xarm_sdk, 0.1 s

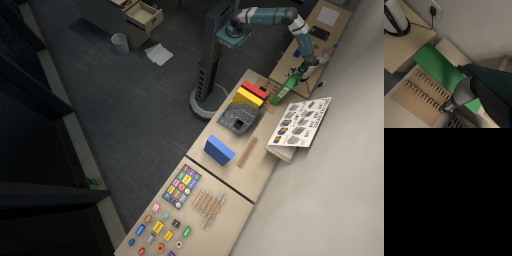R 615 91 1082, -60 -1 -80, 80 1 -60, 96, tips 2 17 126, 24 129 111, 4 133 117. Base. Camera 508 -1169 2286, -20 31 -93, 79 61 3
arm.set_servo_cartesian([615.4, 91.1, 1081.9, -142.9, 0.0, 90.7])
arm.set_gripper_position(850)
arm.move_thumb(2.2, 17.2, 126.0)
arm.move_index(23.9, 129.5, 110.8)
arm.move_middle(4.1, 133.1, 117.5)
base.move(0.0, 0.0, 0.0)

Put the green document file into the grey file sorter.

arm.set_servo_cartesian([615.2, 91.0, 1082.3, -142.9, 0.0, 90.6])
arm.set_gripper_position(846)
arm.move_thumb(2.4, 11.4, 125.0)
arm.move_index(24.0, 129.5, 110.8)
arm.move_middle(4.0, 132.1, 117.8)
